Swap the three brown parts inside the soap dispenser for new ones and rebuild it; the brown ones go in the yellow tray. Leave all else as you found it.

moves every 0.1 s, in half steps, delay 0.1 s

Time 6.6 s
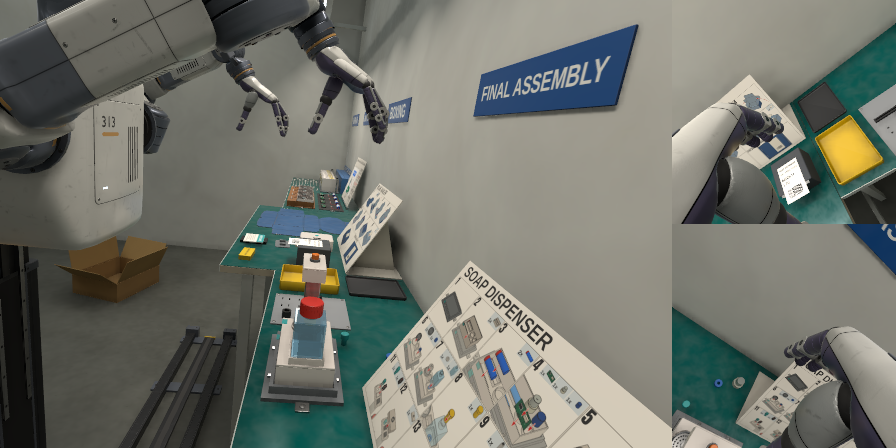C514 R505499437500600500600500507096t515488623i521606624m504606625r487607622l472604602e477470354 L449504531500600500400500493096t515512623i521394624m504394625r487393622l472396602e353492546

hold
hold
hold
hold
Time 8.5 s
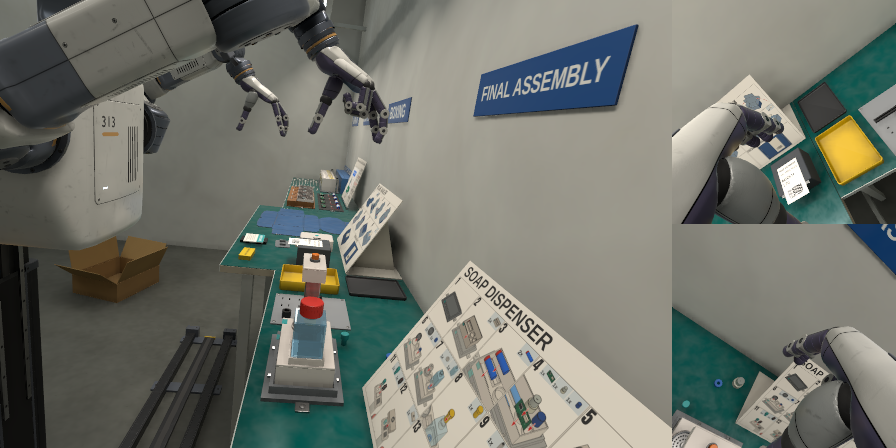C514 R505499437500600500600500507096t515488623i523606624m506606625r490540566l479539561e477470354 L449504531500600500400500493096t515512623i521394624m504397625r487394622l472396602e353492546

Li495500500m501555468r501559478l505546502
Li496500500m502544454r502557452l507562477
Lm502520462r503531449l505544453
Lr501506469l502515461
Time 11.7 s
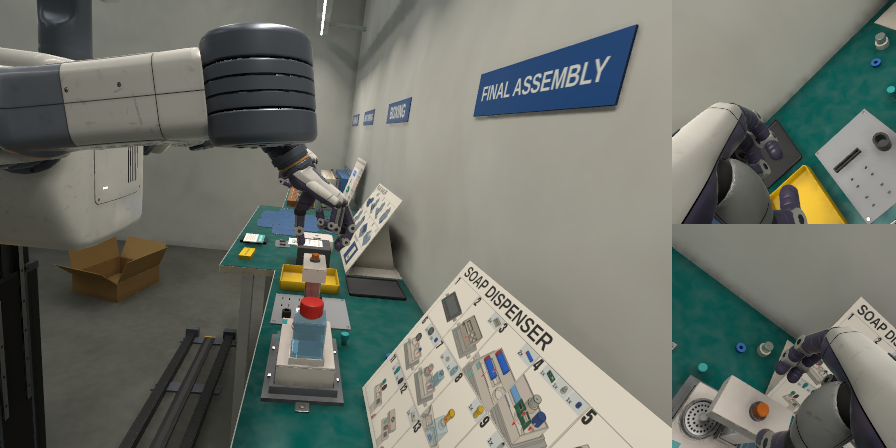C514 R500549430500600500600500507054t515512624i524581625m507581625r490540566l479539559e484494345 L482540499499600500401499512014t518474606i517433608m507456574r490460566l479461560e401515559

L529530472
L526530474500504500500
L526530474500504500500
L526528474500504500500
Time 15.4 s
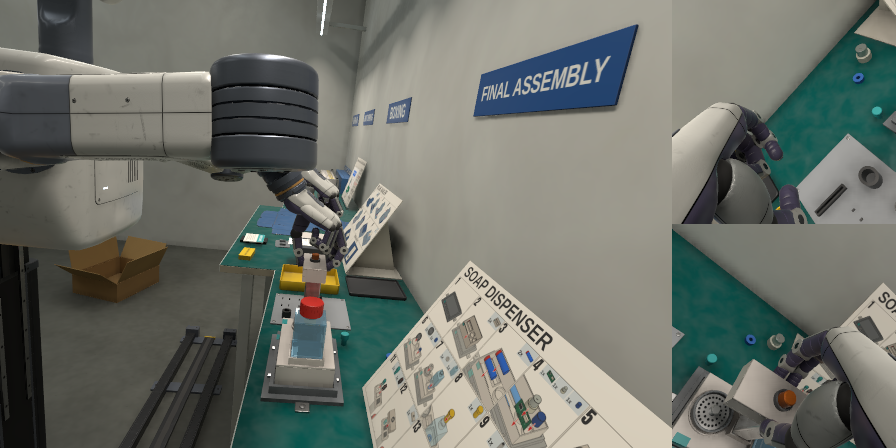C514 R498560431500600500600500508037t515521624i524572625m506573625r490541557l478541551e485499347 L496555485500600500402500519014t518474606i517433608m507456574r490460566l479461560e422533551

Rm499487496r500502499
Rt502528492i499486497
R500502500t503531490i499484496m500485495
Rt503532490m500484495
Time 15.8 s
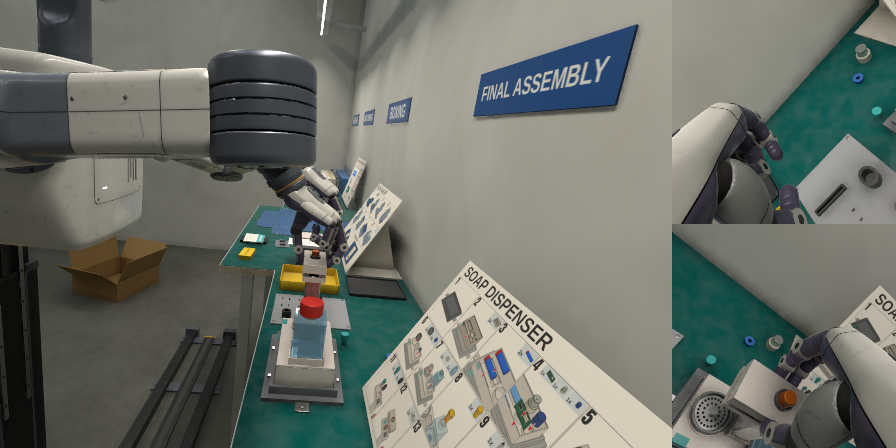C514 R498558431500600500600500508036t515521624i524572625m506572625r490543556l478541551e485499347 L496555485500600500402500519014t518474606i517433608m507456574r490460566l479461560e422533551

hold
Rr499500500
R498492500
R500478500
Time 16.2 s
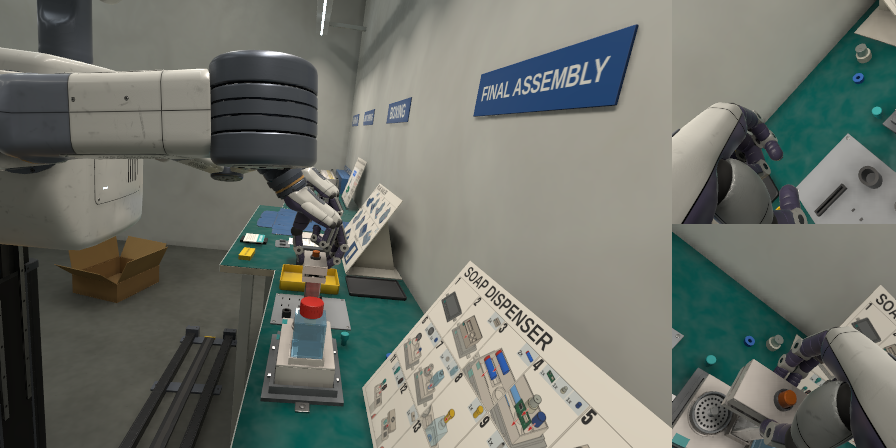C514 R498558431500600500600500508036t515521624i524572625m507572625r490543556l478541551e485499347 L496555485500600500402500519014t518474606i517433608m507456574r490460566l479461560e422533551

R501466494t503531490m499485495 L501500486500498500500
R501466484 L501500464500496500500
R501476470 L503500446500494500500
R502488456 L503500442502492500500
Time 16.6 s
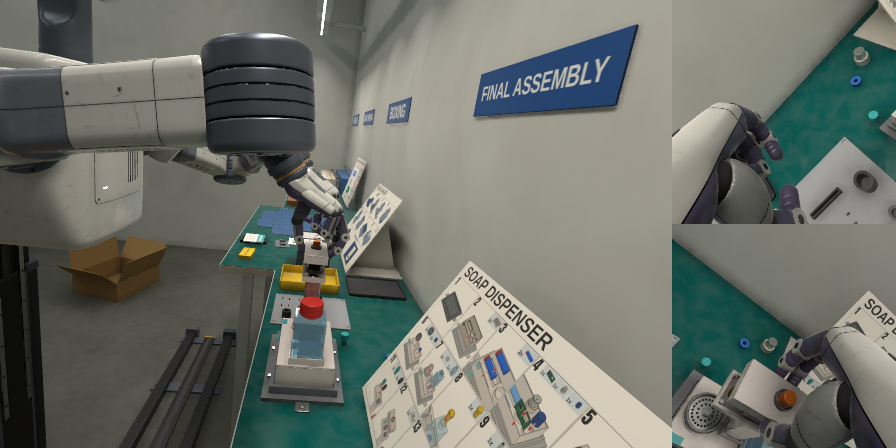C514 R498552428500600500600500508036t515521624i524572625m506572625r490543556l478541551e484495343 L496555479500600500401501517014t518474606i517433608m507456574r490460566l479461560e427536548

R502496450 L503502446502492500500e555516467
R501500448 L503500448500492500500
R500500450 L502500450500492500500
R501498448 L502500450500490500500
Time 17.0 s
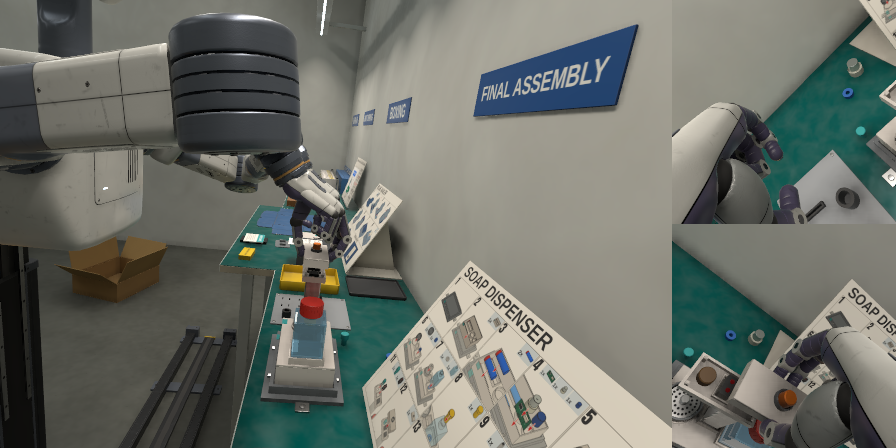C514 R499552418500600500600500508036t515521624i524572625m506572625r490543556l478541551e481495333 L497555469500600500401500511014t518474606i517433608m507456574r490460566l479461560e438539541

R503498448 L502502450500490500500
R503498448 L503502448500490500500
R502498450 L503502446500490500500
R500498452 L503500448500490500500
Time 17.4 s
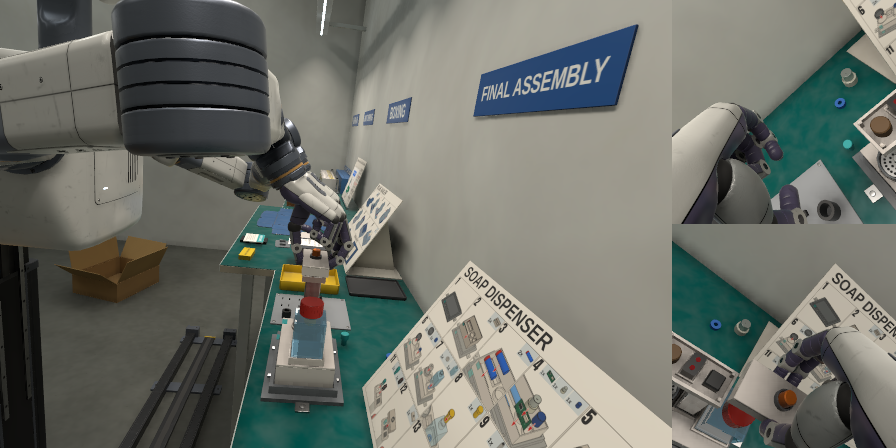C514 R499551408500600500600500508036t515521624i524572625m506572625r490543556l478541551e476496322 L497556459500600500400500504014t518474606i517433608m507456574r490460566l479461560e448542532

R500498450 L503500448500490500500e546500452
R500498450 L502500450500490502500e546482458
R502498450 L503500448500492500500e543474464
R502498450 L502500450500492500500e541470464
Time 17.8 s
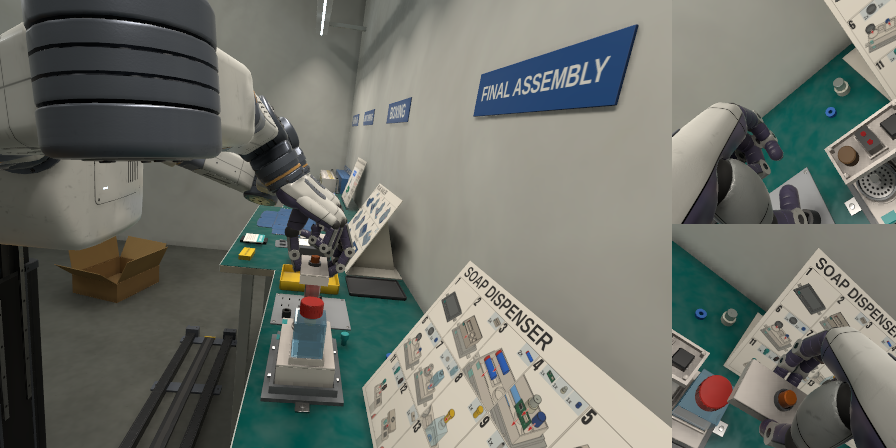C514 R499551398500600500600500508036t515521624i524572625m506572625r490543556l478541551e470497312 L498556448500600500400500497014t518474606i517433608m507456574r490460566l479461560e457540523

R503498448 L503502448500492500500e542468462
R501498448 L503500446500492500500e542466460
R501498448 L502500456e531474467
R503498448 Le516484483
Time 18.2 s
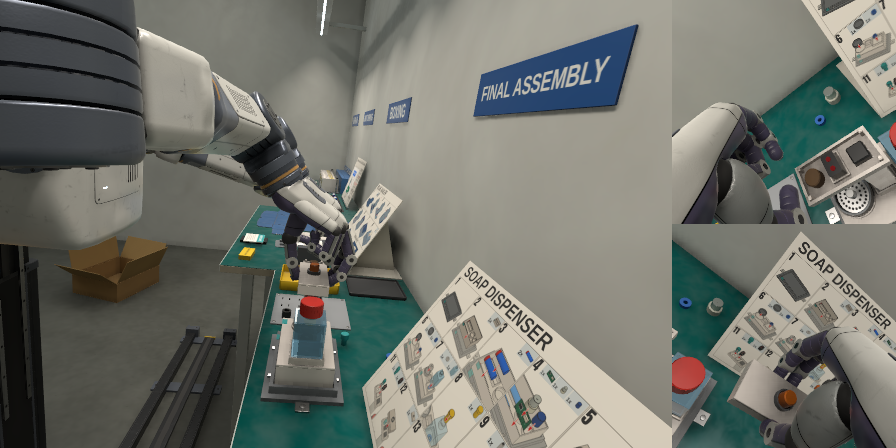C514 R499551388500600500600500508036t515521624i524572625m506572625r490543556l478541551e462498303 L498556438500600500400500492014t518474606i517433608m507456574r490460566l479461560e465534515

R500498450
R500498452
R500498452
R503498448
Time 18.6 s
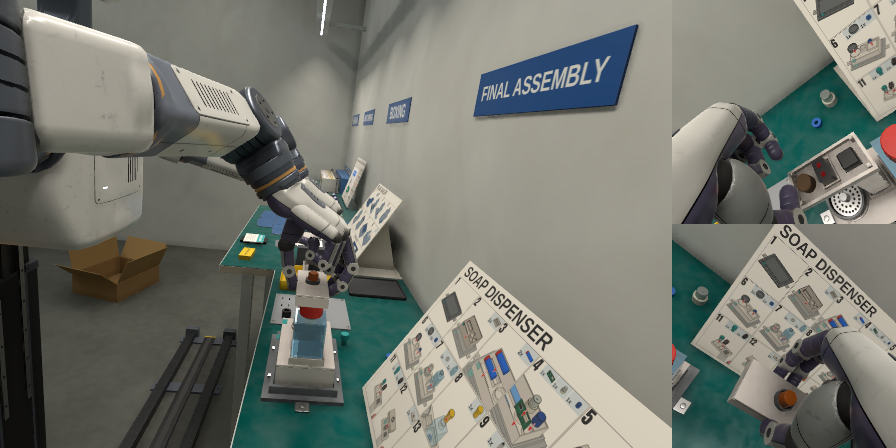C514 R500550378500600500600500508036t515521624i524572625m506572625r490543556l478541551e453500294 L498556438500600500400500492014t518474606i517433608m507456574r490460566l479461560e465533515

R502498456
R500500476
hold
hold
